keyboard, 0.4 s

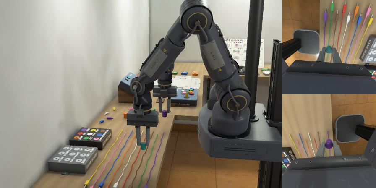R 107 510 1475, 0 100 0, 98 0 -19, 26. L 0 507 1102, 0 100 0, -98 0 19, 22. Base. Camera 640, 0 28 96, 100 2 0

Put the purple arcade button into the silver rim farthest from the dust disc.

R> d20 r6 w50 x26 L> x22
